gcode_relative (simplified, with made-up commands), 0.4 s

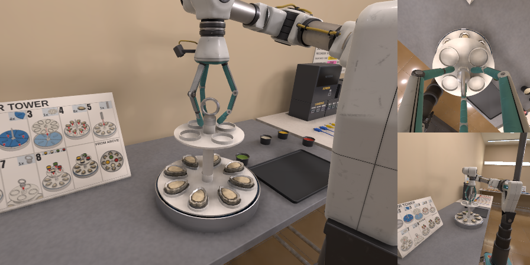R 383 -47 1063, 0 0 -100, 6 -100 0, 45, tips 0 -34 199, 24 14 200, -23 13 199. Base. Camera 14 366 1253, 65 -66 -38, -71 -71 1

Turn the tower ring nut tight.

G91 G1 X0.0 Y0.0 Z0.0 A0.0 B0.0 C0.0 S30.9
M100 (thumb) 0.0 6.3 0.0
M100 (index) -5.8 -2.7 0.1
M100 (middle) 4.0 -2.4 0.0
